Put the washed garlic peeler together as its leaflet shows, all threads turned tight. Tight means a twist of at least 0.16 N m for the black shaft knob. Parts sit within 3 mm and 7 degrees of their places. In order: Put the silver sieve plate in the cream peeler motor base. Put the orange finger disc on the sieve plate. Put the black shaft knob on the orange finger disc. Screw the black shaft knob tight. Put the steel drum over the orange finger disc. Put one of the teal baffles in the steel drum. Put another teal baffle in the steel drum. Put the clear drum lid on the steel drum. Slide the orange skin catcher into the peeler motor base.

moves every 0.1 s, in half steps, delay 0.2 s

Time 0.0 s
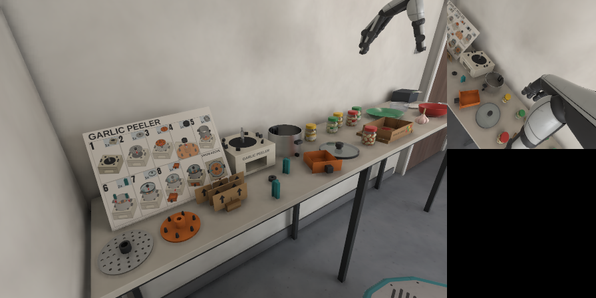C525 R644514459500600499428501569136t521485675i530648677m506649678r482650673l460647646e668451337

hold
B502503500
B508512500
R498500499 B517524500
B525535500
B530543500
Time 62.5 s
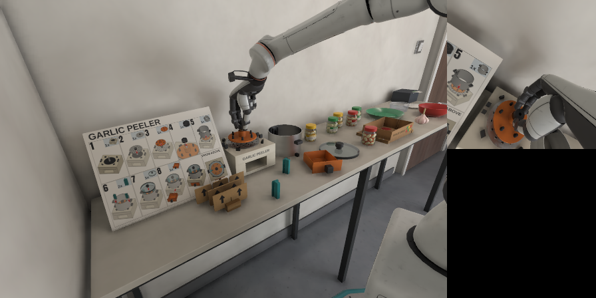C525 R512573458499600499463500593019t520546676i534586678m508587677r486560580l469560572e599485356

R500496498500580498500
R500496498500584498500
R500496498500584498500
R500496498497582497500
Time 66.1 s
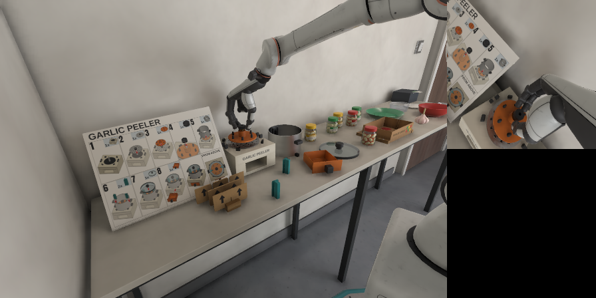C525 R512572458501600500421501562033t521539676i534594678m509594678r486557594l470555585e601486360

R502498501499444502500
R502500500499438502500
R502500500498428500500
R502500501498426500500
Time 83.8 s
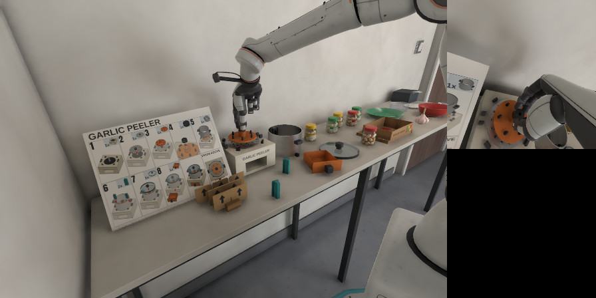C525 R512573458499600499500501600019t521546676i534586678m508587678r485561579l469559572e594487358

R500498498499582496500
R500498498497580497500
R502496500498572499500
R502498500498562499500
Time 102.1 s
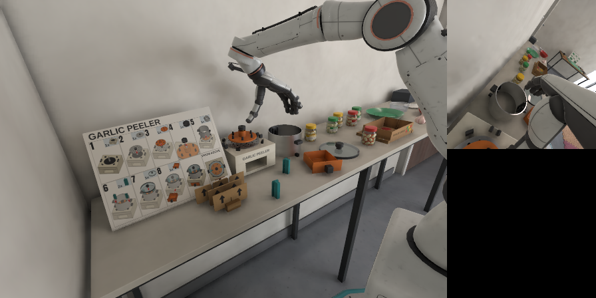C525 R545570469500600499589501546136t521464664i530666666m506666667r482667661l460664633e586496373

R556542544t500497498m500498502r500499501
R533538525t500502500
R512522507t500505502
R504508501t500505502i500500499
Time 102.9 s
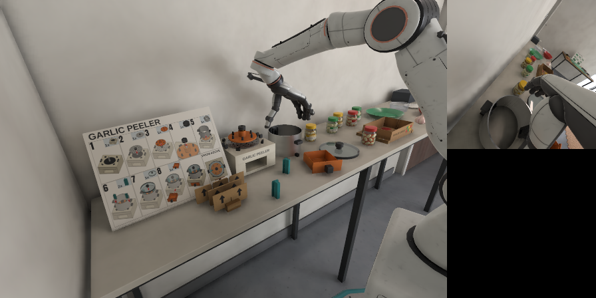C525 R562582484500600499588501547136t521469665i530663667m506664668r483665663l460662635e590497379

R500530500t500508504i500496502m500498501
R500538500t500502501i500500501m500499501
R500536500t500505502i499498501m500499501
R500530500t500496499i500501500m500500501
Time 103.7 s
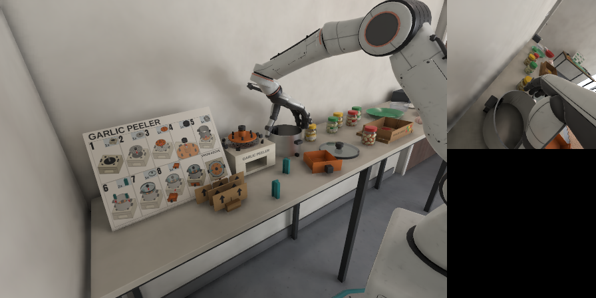C525 R562593484500600500588500547136t521472668i530661669m506662670r483663665l460660637e589499381

hold
hold
Rt500503502i500498502m500497502r500497502l500497502
R500496498t500505503i500495503m500495503r500494504l500495504
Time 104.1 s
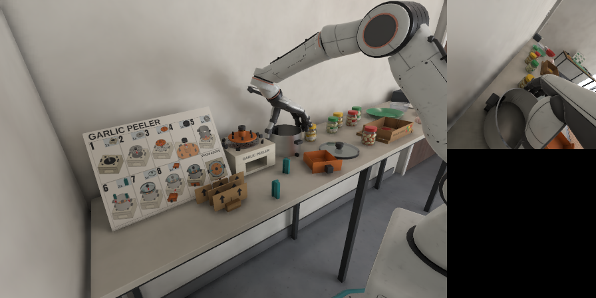C525 R562596484500600500588500547136t521471667i530662669m506662670r483663665l460660637e589500382

Rt500505503i500494503m500495503r500494504l500495504
R501496498i500494504m500495503r500494503l500495503
R502496500i500496503m500495503r500494503l500495503
R502494500t500503502i500495503m500495503r500494503l500495503
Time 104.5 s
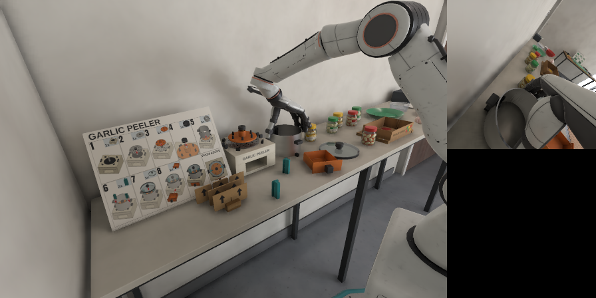C525 R562596484500600500588500547136t521476670i530656672m506657673r483657669l460655641e589499382

Rt500503503i500494503m500495503r500495502l500495504
R500496498t500504503i500498501m500495502r500495501
R500496498t501500499m500495501r500496501
R501498498m500495500r499494500l500498501
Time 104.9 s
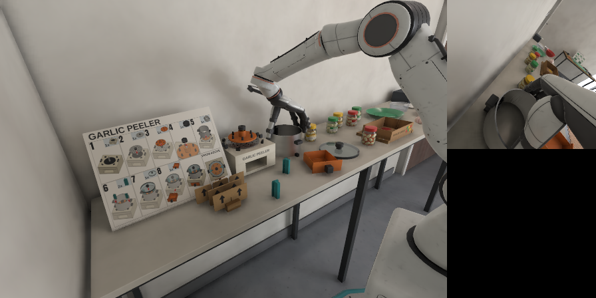C525 R562595484500600500588500547136t521475672i530654675m506651677r483650672l460648645e589499382

R501496498m500495500r499495500
Rm500495500r500495500
Rm500495500r500495500
R501494498500500500500m500495500r500495500
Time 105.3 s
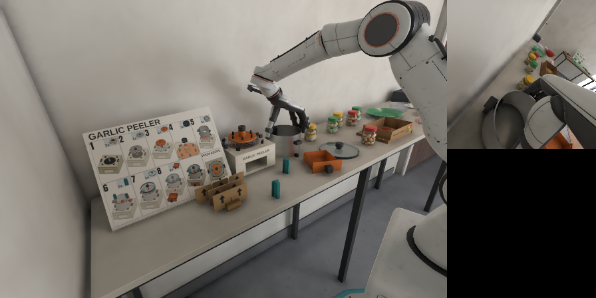C525 R562594484500600500588500547136t522474670i530651676m506644678r482643672l460645647e589499381

Rt500503501i500497501m500499500r500499500l500499501
R500494500t499511503i500494502m500499500l501495503
R500494500t499519505i500491503m500497500r500502500
R501492498t500523506i500489504m500494501
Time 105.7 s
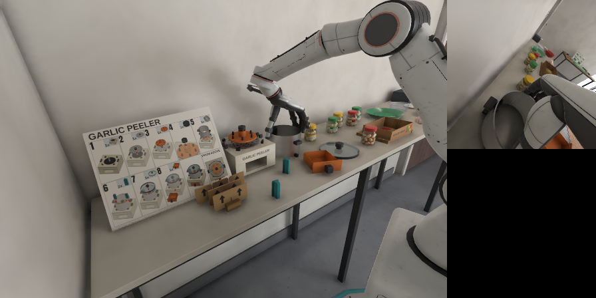C525 R562594484501600500588499547136t522474670i530649677m506641678r482639673l460645647e589499381

R501480496t500518505m500491501
R501458494500494500500t499514503i499487504m500487501
R498432482500480500500t497512502i499485505m501484501r500496501
R496416468500466500500
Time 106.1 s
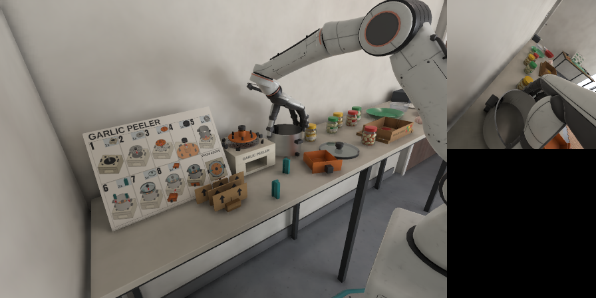C525 R561591484501600500588499547136t524483674i530651676m505647678r482641672l461640650e589499381

R496402458500458500500
R495400454500454500500t496512502r501497500
R493398452498454500500
R490400451498456500500
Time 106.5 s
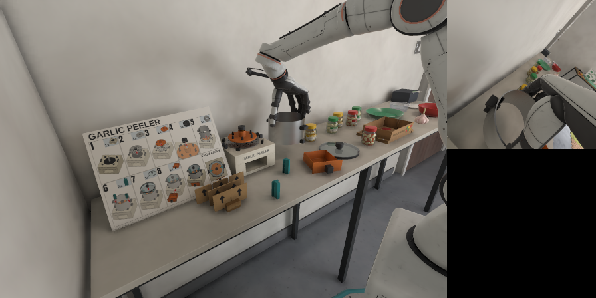C525 R560573477501600500573499569136t523482674i530651676m505647678r482640673l461640650e596490369

R482402449500454500500t496512502
R470410445500450500500
R451428442499444502500
R433448442499440502500
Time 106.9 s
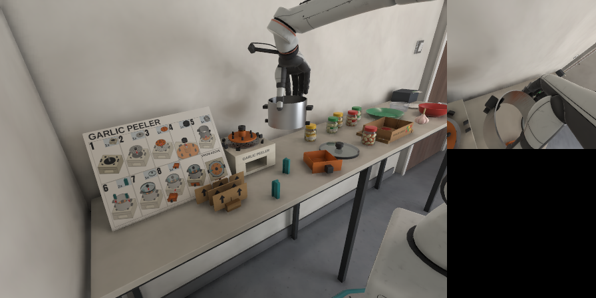C525 R557552466501600500544499590136t522481673i531650676m506646678r482640673l461640650e606483353

R414470451500444500500
R402488460500448500500
R396500478499448502500
R394500497499448502500
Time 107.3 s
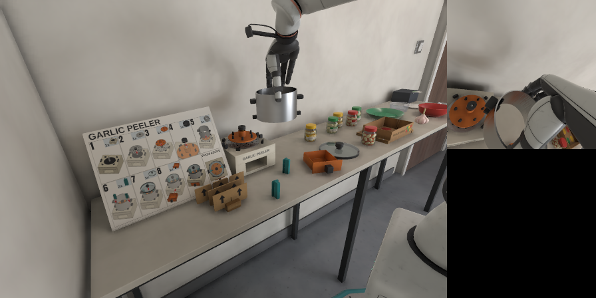C525 R541543455502600501502499600136t522481673i531650677m506645678r482640673l461640650e612481343

R399498518499452502500
R406500529499456504500
R434510526499470504500t497512502i498486504r500499501
R463516517499482504500
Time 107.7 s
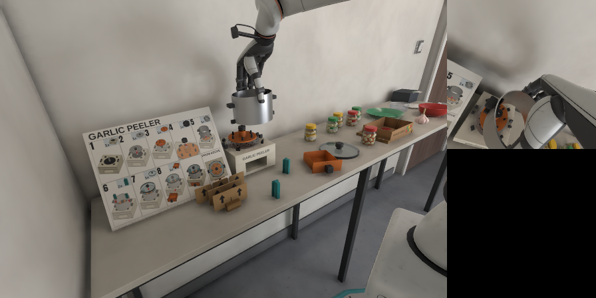C525 R518543455503600500464501593136t522481673i531650677m506645678r482640673l461640650e606482349

R485510508t497511502r500497501
hold
hold
hold
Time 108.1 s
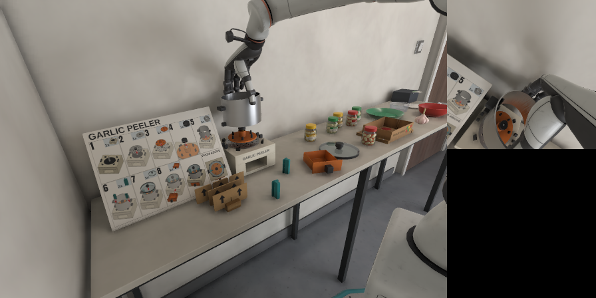C525 R510545458501600500452501588136t522480673i530649677m506645678r482639673l461640650e600485356

hold
R502498500
R502498500
R502500501
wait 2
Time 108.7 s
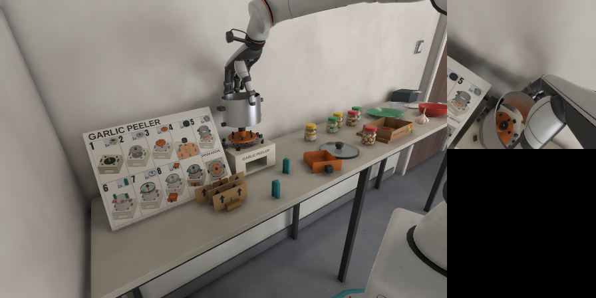C525 R510546458501600500453501588136t522480673i530649677m506645678r482639673l461640650e600485356

hold
R503516495503500503500
R505538495503500505500
R503550495
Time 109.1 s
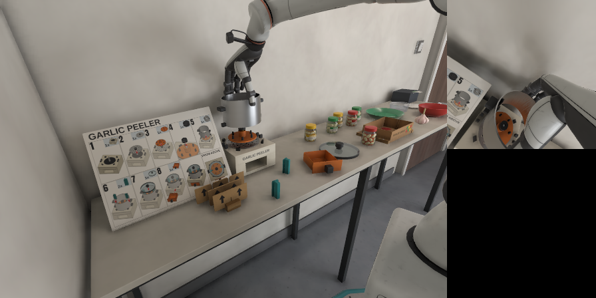C525 R510546459501600500453501588136t521480673i530649677m506645678r482639673l461640650e600485356

R502550500t498511502i498486504r501499500
R502550500
R503546497
R501536498
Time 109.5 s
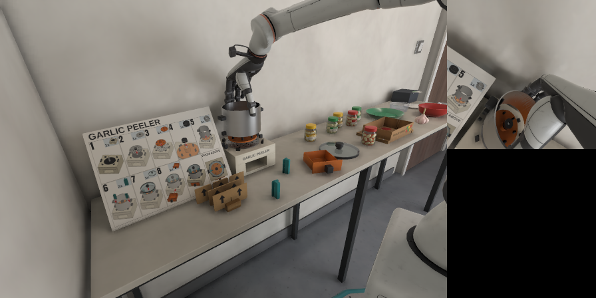C525 R510557458498600501453498588136t522480673i530649677m506645678r482639673l461640650e601484355

R502526500
R502522500
R502520500
hold
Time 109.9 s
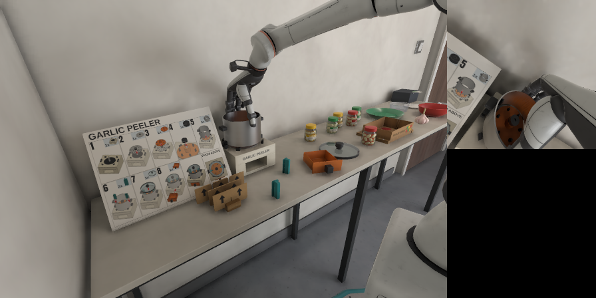C525 R511566458498600501453498588136t522480673i530649677m505645678r482639673l461640650e601484356

hold
R503500497
hold
Rt499509502i499489503m501490501
R502500500t500503500i499496501m500497500r500499500
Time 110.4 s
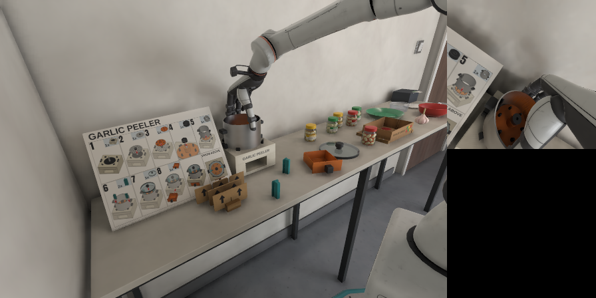C525 R510568458498600501453498588136t522480673i530649677m505645678r483639673l461640650e601484356

Rt500499500i500501500m500501500r500501500
Rt500499500m500502500r500502500l500501499
Rt500499499i500505498m500502500r500503500l500502499
Rt500499499i500507497m500502500r500503500l500503498
Rt500495496i500509495m500507497r500507500l499508496
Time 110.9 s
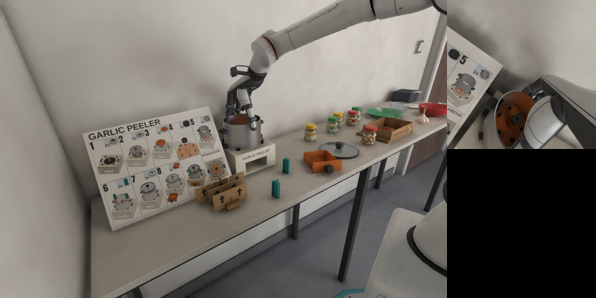C525 R510568458498600501453498588136t522477672i530650676m505646678r483640673l461639650e601484356

Rt500497497i500509494m500510495r500513497l500509495
R501492498t500500499r500514495l500509495
R501474498t500503502i500504497l500506496
R505456495i500498500l499506496
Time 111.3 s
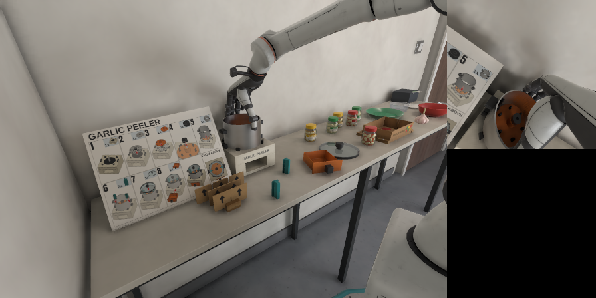C525 R511569458498600501453498588136t522473668i530658673m505655674r482651672l461647646e600485356

R519450483i500496502
R534454469
R551464455l499504497
R561474444
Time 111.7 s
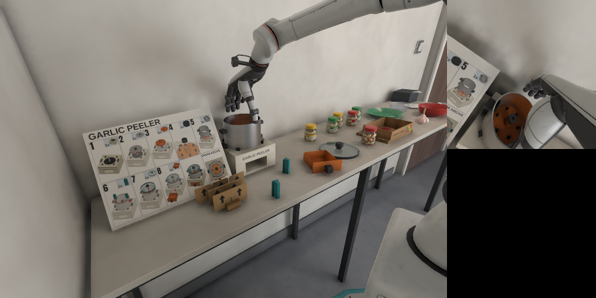C525 R513560456498600501453498588136t522476670i530657672m505657673r482658668l461652643e603484353

R552482453
R537486466l499504497
R519494483
hold
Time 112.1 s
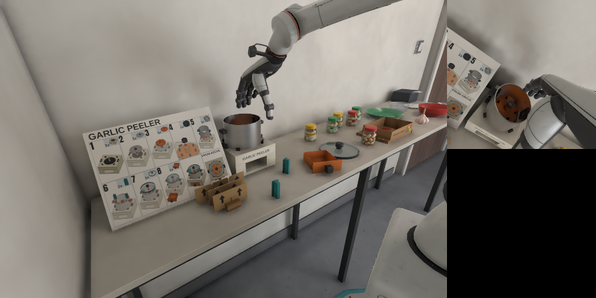C525 R524555446497600502453497588136t522476670i530657672m505657673r482658668l461651643e613481342

hold
hold
hold
Rt499501501i498499501m500491501r500498500
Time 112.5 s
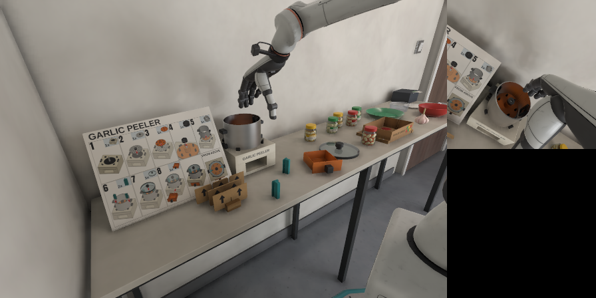C525 R525555444498600501453498588136t522476670i530657672m505657673r482658668l461651643e615480340

Rt500503502i496496502m500457496r500468503l499496502
Rt499507504i493493503m501423470r501422484l504448509
Rt500509504i494493503m503422442r502411448l509411480
Rm504455446r503440428l509418440
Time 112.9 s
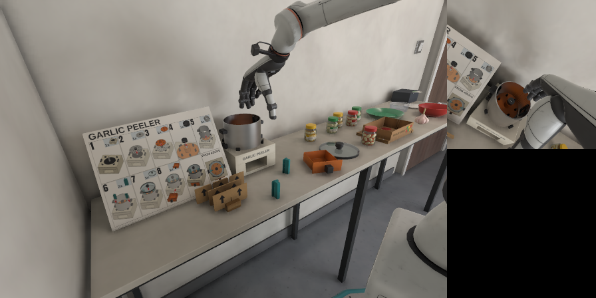C525 R525555444498600501453498588136t522478672i527654674m505626672r482636671l461646647e615480340

Rt500502501m502485470r503478450l506464435
Rm501497490r501496481l501494467
Rm500499492r500500497
Rr500500497l501500497
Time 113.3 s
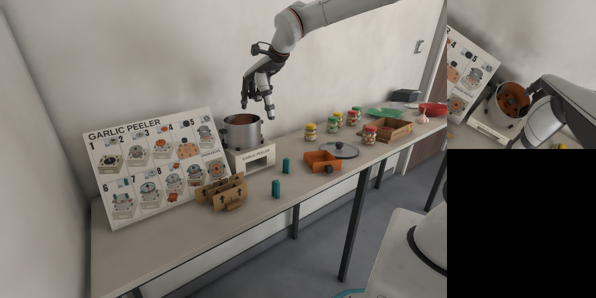C525 R525555444498600501453498588100t521484675i522649676m509563613r486557600l470555590e615480340

Rl501500497
R506498501500506500500t500504501i499489502r500501495l500501497
R519498504500520500500t500510502i499483502r500501497
R534498498500536500500t500511501i500484501l500501499
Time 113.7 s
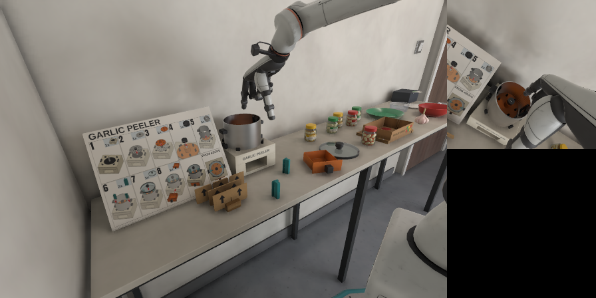C525 R525555444498600501453498588100t521484675i522648676m509562606r486556597l470554586e615480340

R554500485500550500500t500513500i500489500
R561500471500558498500t500511500i500489500
R558504466500562498500t500511500i500488500
R549514464500562498500t500512500i500489500
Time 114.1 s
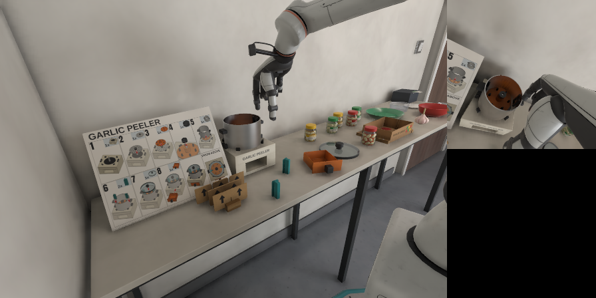C525 R534555443498600501481498598074t522499677i521628678m508562606r486557594l470556585e617480337

R543530463497562497500t500511500i500489500
R538544462497564497500t500511500i500495500
R538558462497564497500t500510500i500496500
R536568463497562497500t500501500i500496500r500500499
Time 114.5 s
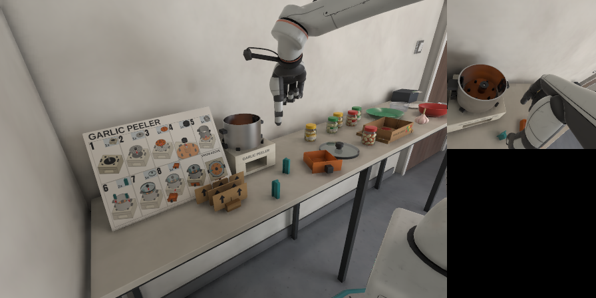C525 R544559435498600502528499596053t521513677i521613678m508562606r486557594l470556585e620480335

R531570466495562497500t500499500i500499500
R527572467495562497500t500503500i500499500
R526570469495560497500t500507499i500494499m500500499r500500499l500500499
R522564472498552499500t500501500i499500500m501500500r500500501l500499500
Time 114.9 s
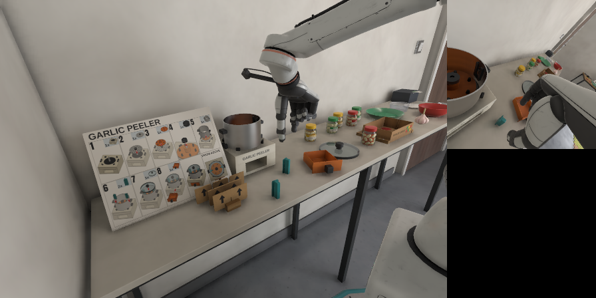C525 R551573427499600501569500572047t522518677i521610678m509562605r486557594l470556585e614480339

R514552482498534499500t500501500i500502500m500500501r500500501l500500501
R508536490498516499500m500500501
R505518497498506499500
Rl500500499
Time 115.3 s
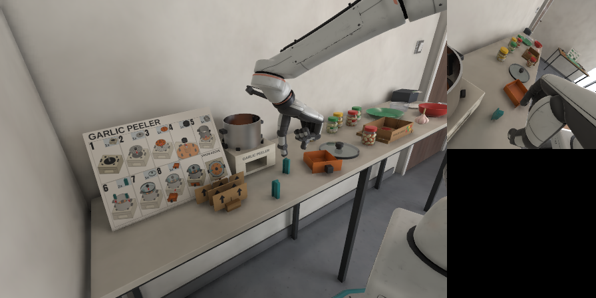C525 R555586422500600501588499547043t522521677i521610678m509562606r486557594l470555585e606482345

Rr500500499
hold
Rl501500500
Rt500503500i500498500
R498504509500494502500t500508500i500493500
R494510518500486502500t500502500i500497500
